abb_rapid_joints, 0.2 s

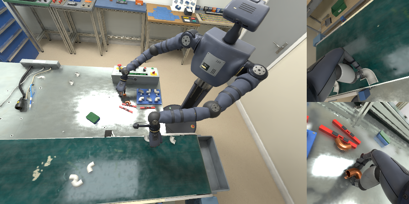R joints 7 51 -18 63 90 -40 -55, 472 -493 18, -1 0 -100, 92 39 -1, 32, tips 15 23 125, 24 70 125, 6 70 126, -9 40 66, -22 39 59. L joints 72 -7 -81 35 47 -87 101, 662 20 196, -14 -17 -98, -53 -82 22, 0, tips 15 -39 124, 16 -52 125, 6 -44 71, -10 -41 63, -21 -39 57. Torso joints 824. Base. Camera 899 121 1011, -48 -30 -83, -67 73 13
T_ROB_R: MoveAbsJ [6.6,50.8,-18.2,62.6,89.7,-39.6,-55.1], vmax, fine, tool0;
T_ROB_R: g_MoveTo 32.1;
T_ROB_R: Set_thumb [15.0,23.2,124.5];
T_ROB_R: Set_index [23.7,70.5,125.5];
T_ROB_R: Set_middle [6.1,70.1,125.7];
T_ROB_R: Set_ring [-9.5,39.9,66.4];
T_ROB_R: Set_little [-21.6,39.3,59.0];
T_ROB_L: MoveAbsJ [72.0,-6.5,-80.9,35.5,46.8,-86.9,100.6], vmax, fine, tool0;
T_ROB_L: g_MoveTo 0.0;
T_ROB_L: Set_thumb [15.2,-38.5,124.1];
T_ROB_L: Set_index [16.5,-52.3,125.4];
T_ROB_L: Set_middle [6.5,-43.9,70.6];
T_ROB_L: Set_ring [-9.9,-40.6,62.7];
T_ROB_L: Set_little [-21.4,-39.4,57.3];
Set_torso [824.1];
Set_base [0.0,0.0,0.0];

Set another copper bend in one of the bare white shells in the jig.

T_ROB_R: MoveAbsJ [6.8,50.4,-18.1,62.0,89.8,-39.5,-55.7], vmax, fine, tool0;
T_ROB_R: g_MoveTo 21.4;
T_ROB_R: Set_thumb [15.0,29.2,123.5];
T_ROB_R: Set_index [23.7,67.5,124.5];
T_ROB_R: Set_middle [6.1,67.1,124.7];
T_ROB_R: Set_ring [-9.5,39.9,65.4];
T_ROB_R: Set_little [-21.4,39.3,58.8];
T_ROB_L: MoveAbsJ [72.0,-6.6,-80.9,35.4,46.8,-86.9,100.5], vmax, fine, tool0;
T_ROB_L: Set_thumb [15.8,-41.2,123.3];
T_ROB_L: Set_index [16.5,-50.0,124.7];
T_ROB_L: Set_middle [6.5,-43.9,70.5];
T_ROB_L: Set_ring [-10.0,-40.6,62.4];
T_ROB_L: Set_little [-21.2,-39.4,57.3];
